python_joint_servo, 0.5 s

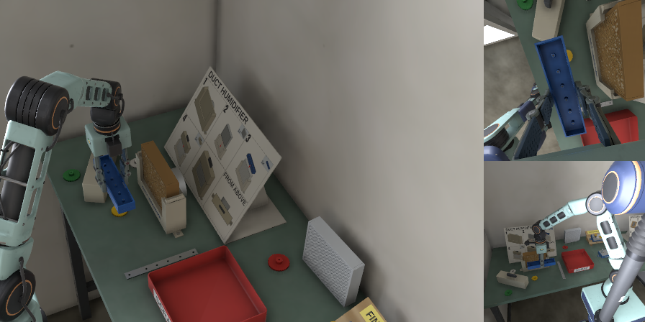R joints -36 28 13 102 -8 50 -38, 372 350 184, 1 1 -100, 100 1 1, 44. Torso joints 431. Base. Camera 20 -939 1507, 35 63 -69, 89 -45 5
arm.servo_j([-0.621, 0.483, 0.225, 1.787, -0.139, 0.875, -0.668])
arm.gripper.move(0.044)
torso.move(0.431)
base.move(0.000, 0.000, 0.000)

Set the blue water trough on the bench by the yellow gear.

arm.servo_j([-0.685, 0.598, 0.198, 1.963, -0.196, 0.591, -0.566])
arm.gripper.move(0.034)
